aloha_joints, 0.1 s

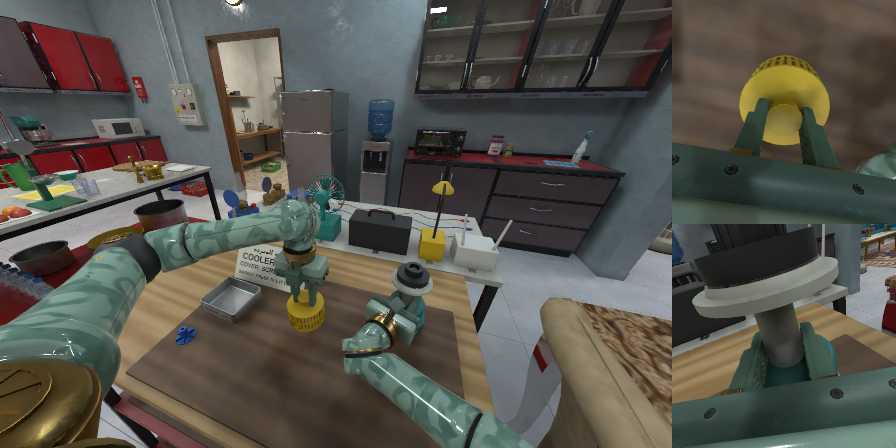R joints 69 -21 -97 49 4 -97 -46, 624 135 95, 99 -11 -6, -11 -99 0, 33. L joints 76 66 -63 114 124 -119 -80, 452 336 118, 0 -1 -100, 26 -96 1, 31. Torso joints 266. Base. Head 35 28. Camera 171 52 529, 73 50 -47, 57 -82 0
[1.322, 1.160, -1.104, 1.982, 2.156, -2.082, -1.393, 0.28, 1.201, -0.372, -1.688, 0.850, 0.075, -1.695, -0.801, 0.30, 0.266, 0.000, 0.000, 0.000, 0.602, 0.489]

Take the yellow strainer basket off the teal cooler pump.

[1.197, 1.145, -1.077, 1.969, 2.013, -1.986, -1.616, 0.00, 1.196, -0.373, -1.690, 0.845, 0.077, -1.689, -0.799, 0.21, 0.266, 0.000, 0.000, 0.000, 0.601, 0.491]
